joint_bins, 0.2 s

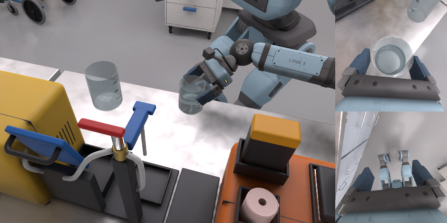R joints 96 22 -83 104 -83 97 -97, 510 -31 1134, 0 0 -100, 0 -100 0, 94. L joints 45 69 -62 129 22 -54 63, 551 326 978, 80 -14 -58, -17 -98 0, 94. Torso joints 296. Camera 914 822 1520, -32 -61 -73, -88 47 0

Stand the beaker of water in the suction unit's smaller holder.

128 128 128 128 128 128 128 255 132 126 122 125 127 130 129 255 128
